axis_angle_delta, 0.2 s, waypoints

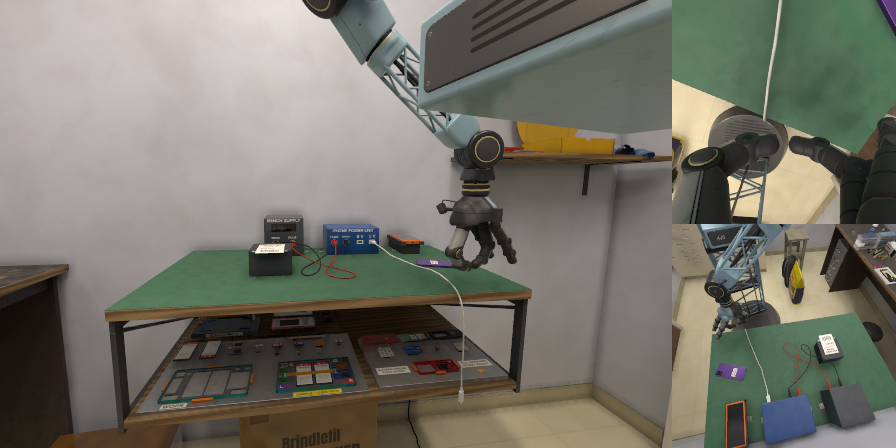R 454 -153 881, 4 -5 -100, 14 -99 5, 10, tips 0 -18 158, 30 120 161, 0 16 160, -30 120 161. Camera -81 423 1076, 92 -38 -12, -38 -92 1

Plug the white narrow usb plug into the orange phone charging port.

position: 3.4 1.2 0.6; rotation: -0.04 -0.87 -0.50 0.5; gripper: 1.7; thumb: 0.0 -0.4 0.0; index: 0.0 0.5 -0.4; middle: 0.0 0.3 0.0; ring: 0.0 0.4 -0.3
